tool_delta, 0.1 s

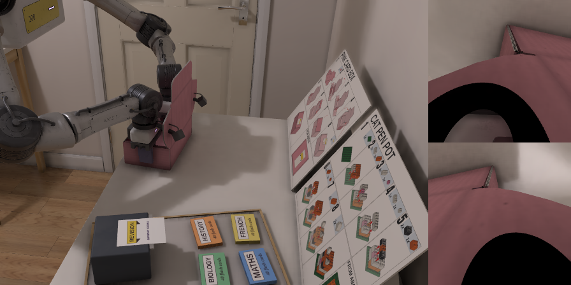R -169 640 1003, 0 100 0, -23 0 -97, 9. L -121 653 1207, 0 100 0, -23 0 -97, 9. Base. Camera 1473, 1 51 86, 100 -3 0

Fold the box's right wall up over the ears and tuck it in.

R499500516500500499499 L498500505500500499499 B500500500
